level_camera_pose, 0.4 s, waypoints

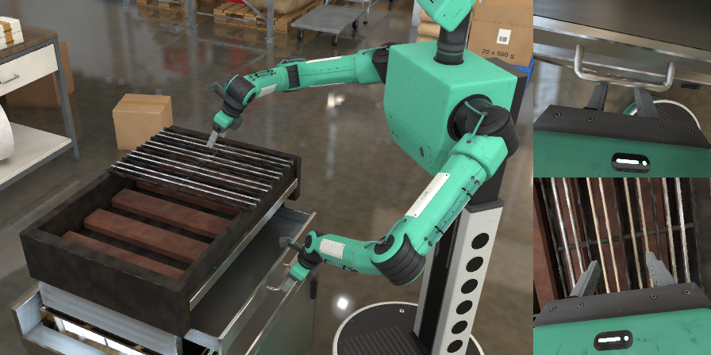R -156 902 1706, -40 90 19, 43 0 90, 72. L 75 1245 1401, -41 89 20, 44 0 90, 40. Camera 2017, 0 52 85, 100 -1 0
R461726677460590519543500590072 L519811600459589520544500590040

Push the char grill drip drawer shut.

R460726677460590519543500590072 L504810607458588521545501589040
